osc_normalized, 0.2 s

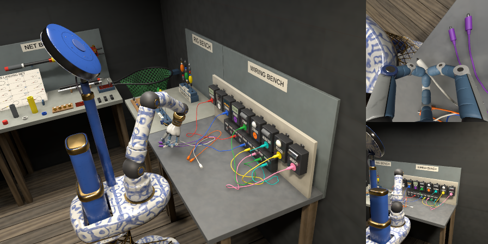R 322 273 883, -44 8 -90, 89 17 -42, 5, tips 0 -13 130, 10 4 132, -8 3 133. Base. Camera -94 -1289 1930, 28 83 -49, 92 -37 -10

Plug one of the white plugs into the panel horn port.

[0.195, -0.042, 0.106, 0.182, -0.199, 0.372, 1.00, 0.000, 0.008, -0.004, -0.014, -0.009, -0.007, 0.009, -0.005, -0.005, 0.000, 0.000, 0.000]
